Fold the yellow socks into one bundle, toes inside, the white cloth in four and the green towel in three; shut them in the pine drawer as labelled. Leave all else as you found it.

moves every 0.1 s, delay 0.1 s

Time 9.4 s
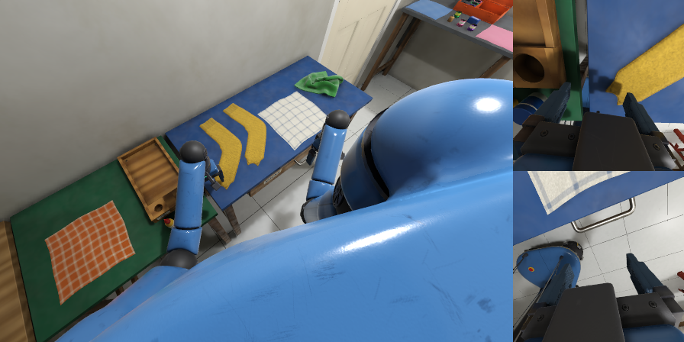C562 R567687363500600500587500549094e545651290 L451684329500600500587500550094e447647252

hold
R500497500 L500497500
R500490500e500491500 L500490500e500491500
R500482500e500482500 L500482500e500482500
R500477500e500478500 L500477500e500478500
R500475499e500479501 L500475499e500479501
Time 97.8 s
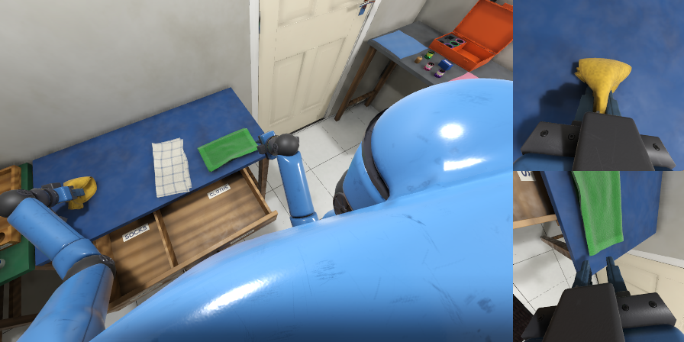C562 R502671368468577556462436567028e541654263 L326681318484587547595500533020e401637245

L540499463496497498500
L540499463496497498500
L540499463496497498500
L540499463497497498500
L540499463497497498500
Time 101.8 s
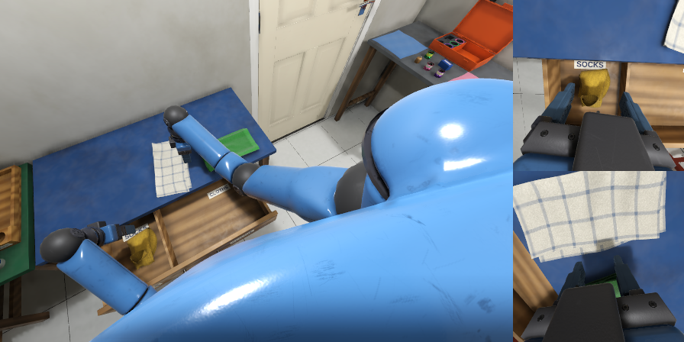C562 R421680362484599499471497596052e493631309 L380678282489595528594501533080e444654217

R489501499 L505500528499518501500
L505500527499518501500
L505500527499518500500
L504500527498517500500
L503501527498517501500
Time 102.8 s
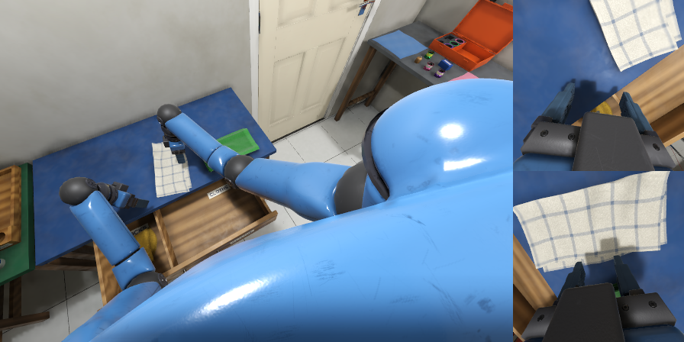C562 R417681361483598495471500596052e488625313 L384679313506597524593503465080e428649238

L504500527499518501500
R500500500 L504500527499518501500
L504500527499517501500
L504500527499517500500
L505500527499518500500
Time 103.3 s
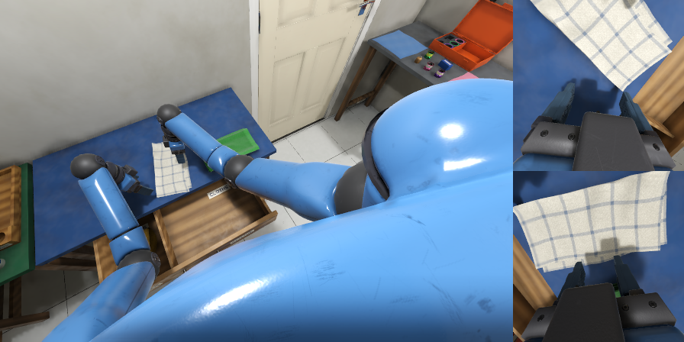C562 R417681361483598495471500596052e488625313 L387680328512598518576503435080e422644251

L504500527499518501500
L504501527499517501500
L504500527499517501500
L504500528499518501500
L504500527499517501500
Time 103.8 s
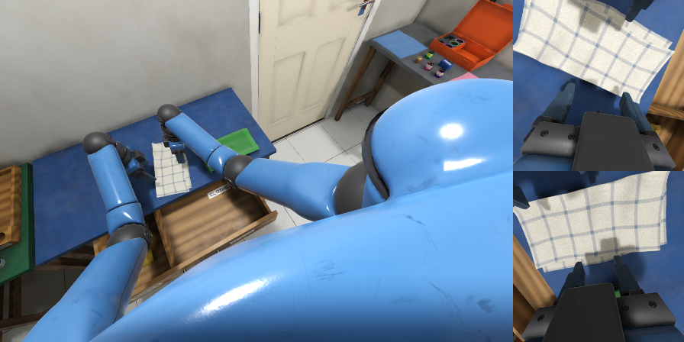C562 R417681361483598495471500596052e488625313 L389680343516598511549501413080e418634266

L504500524499515501500
L503500520499513501500
L502500512500508500500
hold
hold
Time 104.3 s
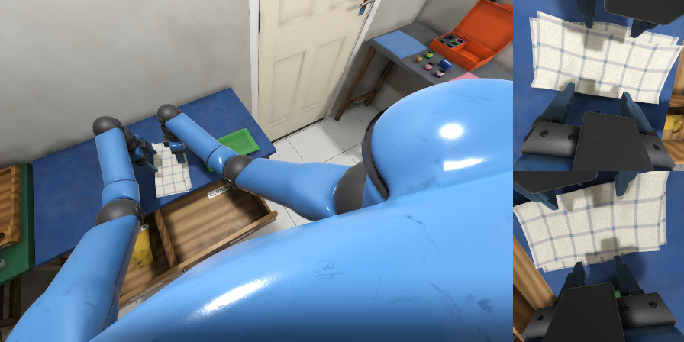C562 R417681361483598495471500596052e488625312 L391681354517598505528500404080e415622278

hold
hold
hold
L500499500500500500472
hold
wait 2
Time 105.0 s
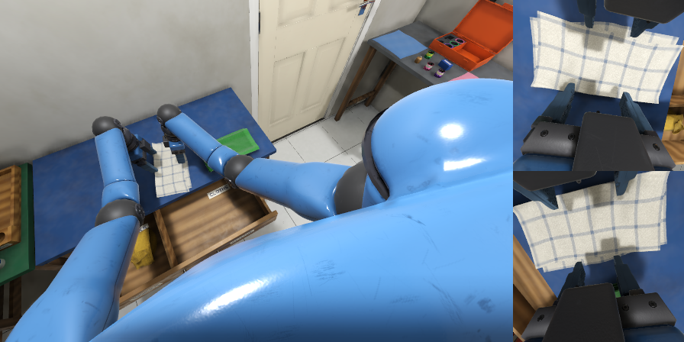C562 R417681361483598495471500596052e488625313 L390681354517598505528500404080e415622278

hold
hold
hold
hold
R499505499 L500505498
R498514497 L500514496
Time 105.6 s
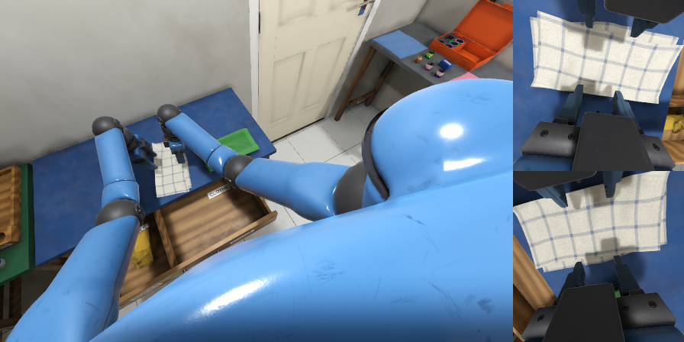C562 R417681361483598495471500596052e488625313 L390681354517598505528500404052e415622278

R498519497 L500520496
R499520498 L500521497
R499518499 L500518498
R500515499 L500514499
R500509499 L500509500
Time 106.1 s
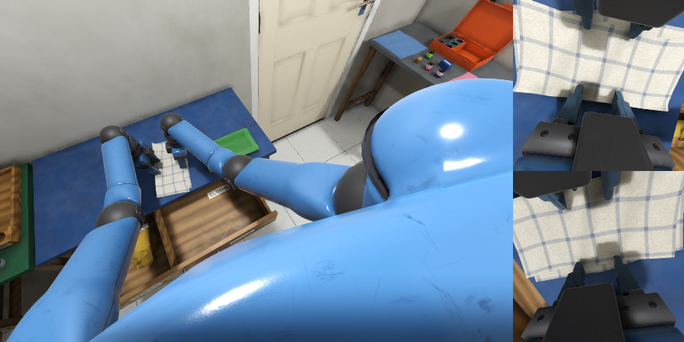C562 R416691360484599495471500596052e487624312 L390690352517598505528500404052e415623278

hold
hold
hold
hold
R500505500500501499490 L501503500500500500490
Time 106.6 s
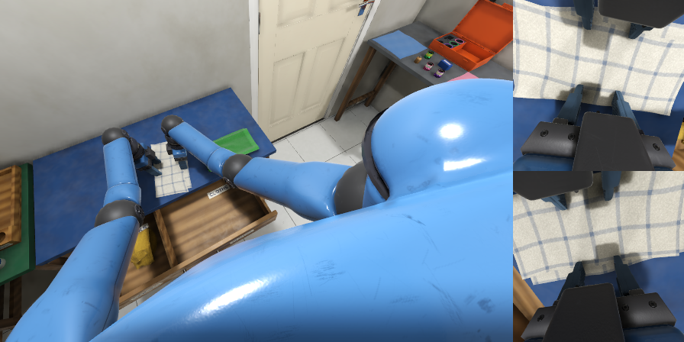C562 R415692360483598495471500596052e486624313 L390692353517598505528501404052e415622279

R500505500500501500490 L501503500500500500490
R500504500500500500490 L500504500500500500490
R501504500499500500490
R500505500500500500490 L500503500500500500490
R500505500500500500490 L500503500500500500490
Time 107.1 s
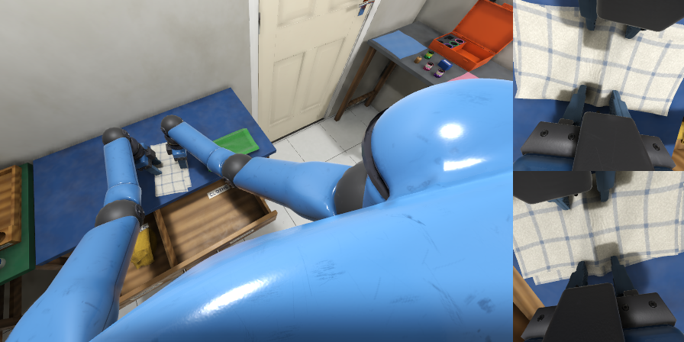C562 R415692361483598495472500596043e486623313 L390692353516599505528500404043e415622279

R501504500500500500490 L501503500500500499490
L501503500500500499490
R500505500499500500490 L500503500500500500490
R500505500499500500490
R501505500500500499490 L500503501500500500490
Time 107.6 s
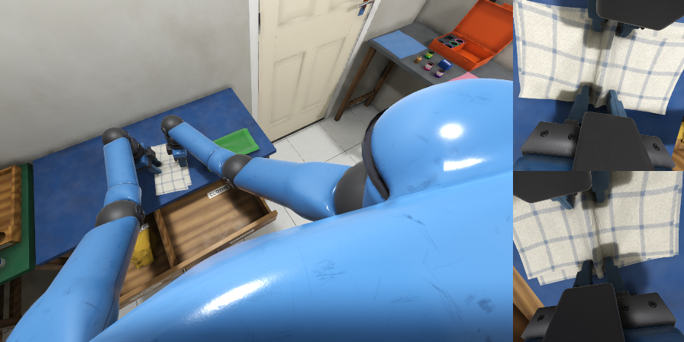C562 R415692361483598495472500596023e486623313 L390692353516599505528501404029e415622279

R501505500500500499490 L500503501500500499490
R501504500500500500493 L501503500500500499490
R501504499500500500493 L501504499499500500493
R501505499499500500495 L501504499499500500493
R501505500499500500495
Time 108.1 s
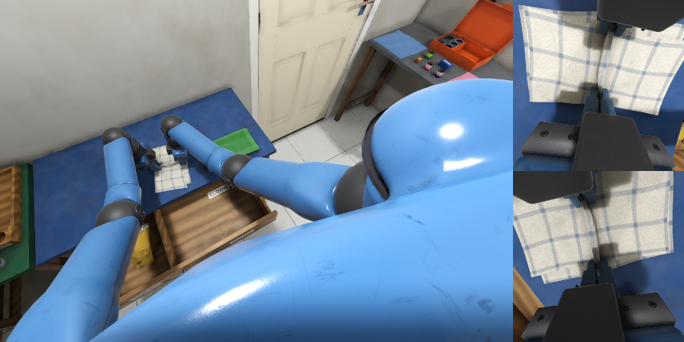C562 R415692360484599496472500596009e486624313 L390692353516599505528501404005e415622279

L500503499500500499495
hold
hold
hold
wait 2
R501497500 L500496499
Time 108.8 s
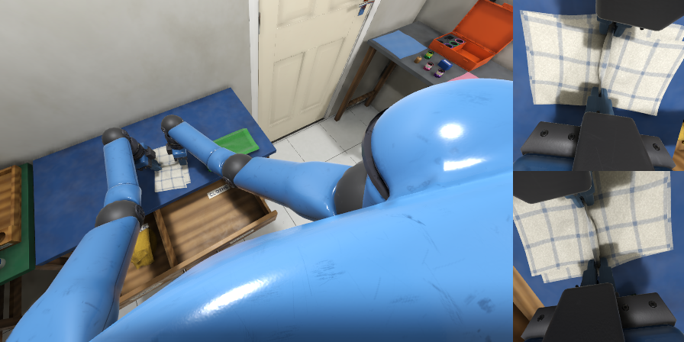C562 R415692361483598495472500596009e486623313 L390692353517598506528501404003e415622278

R501489500 L500488499
R500483500 L499482501
R500483500 L500482500
R501489499 L500489499
hold
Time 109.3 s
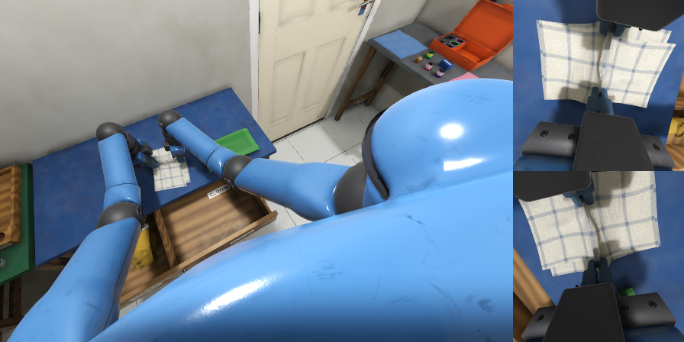C562 R416685360483598495472500596008e487624312 L390685352517598506528501404003e415623277

L500500500
hold
hold
hold
R500498500 L500497499
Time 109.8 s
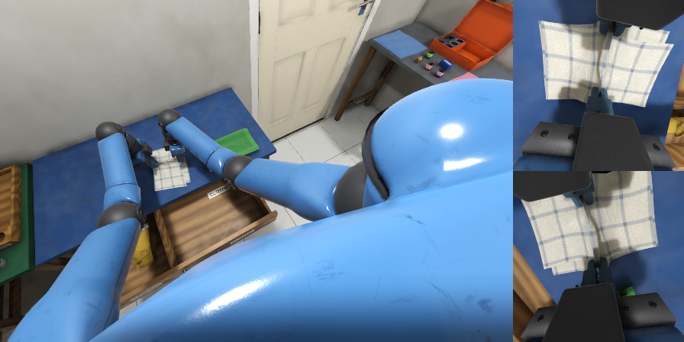C562 R416685360483598495472501596008e487624312 L390685352517598505528500404003e416623277

R500488499 L500488498
R500476496500499500500 L500477496500499500500
R500465492500498500500 L501465492502498501500
R501458489500497499500 L501458487505497502500
R501459485500496499500 L501460482510497504500
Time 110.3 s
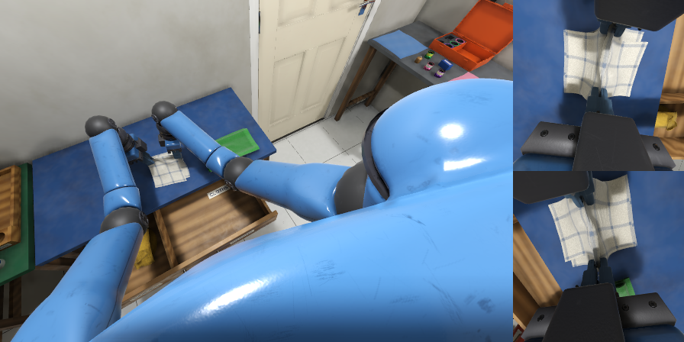C562 R416673358483598495470500595008e487625311 L391673350515598509530504405003e416626274

R501466481500496500500 L503467478513496505500
R504476474501496502500 L506477469514495505500
R507485467502495503500 L509485461514495505500
R510496460503494506500 L512495456511495504500
R511502456504493508500 L514501452508494502500
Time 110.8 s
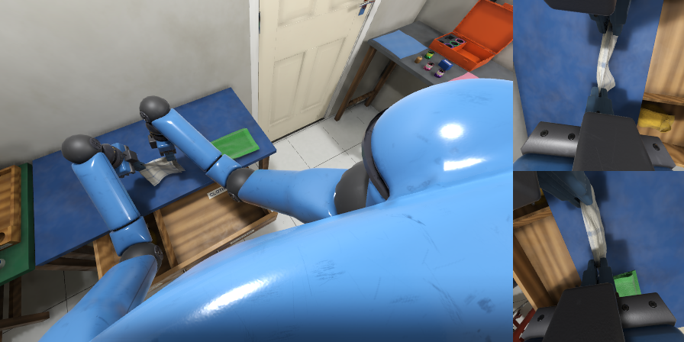C562 R418659344480598496462496592008e489630305 L394659333504594533537530412003e424642256

R512505455504493508500 L514505450506494501500
R512508456503494506500 L514509451504494500500
R510520462500495499500 L512521458498495498500
R507533471496496493500 L509533467493496496500
R504540484495498490500 L504540481489498494500
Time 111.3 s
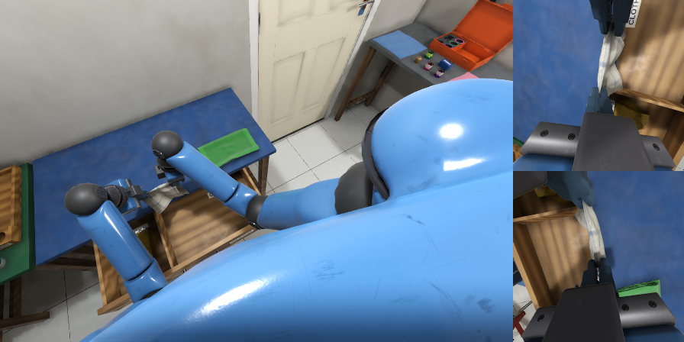C562 R424666321474596497452489587008e502644290 L400666309501592538546534418003e436652230

R502542494495499490500 L502543493486499493500
R501542497497500494500 L502543497484500493500
R503542495 L503542494485500493500
R509540485 L509539485489500495500
R515538475 L514537475494500497500
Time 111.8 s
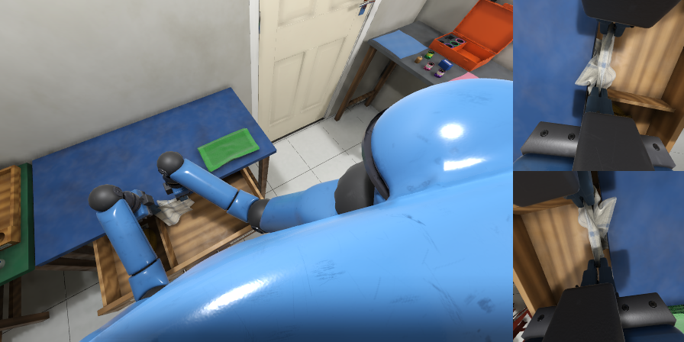C562 R426689316485598491451501587008e504645286 L403689303513598513550505413003e437652230

R519534468 L518534467497500498500
R521531465500500500500 L520532464
R521531464 L521531464
R521531464 L520530464
R519529467 L518529467
